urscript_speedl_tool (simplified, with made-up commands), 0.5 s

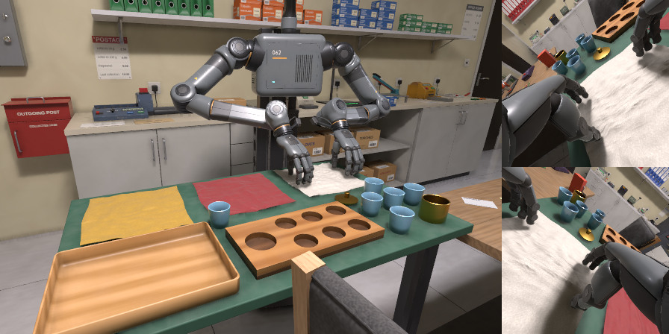R 161 351 912, 6 100 1, 47 -2 -88, 70, tips 17 4 124, 28 90 125, 6 91 124, -16 89 121. L 328 352 989, -4 100 -4, -36 3 93, 69, tips 17 -4 124, 27 -90 125, 6 -89 125, -16 -89 121. Base. Camera 381, 0 34 94, 100 -1 0

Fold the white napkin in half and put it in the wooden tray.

right: speedl(in_tool([-0.001, 0.000, 0.011, -0.03, 0.00, 0.02]), a=5)
right: rq_move(65)
right: set_thumb([0.000, 0.000, 0.000])
right: set_index([0.000, 0.000, 0.000])
right: set_middle([0.000, 0.000, 0.000])
right: set_ring([0.000, 0.000, 0.000])
left: speedl(in_tool([-0.001, 0.000, 0.013, 0.01, -0.01, 0.00]), a=5)
left: rq_move(64)
left: set_thumb([0.000, 0.000, 0.000])
left: set_index([0.000, 0.000, 0.000])
left: set_middle([0.000, 0.000, 0.000])
left: set_ring([0.000, 0.000, 0.000])
set_base([0.000, 0.000, 0.000])
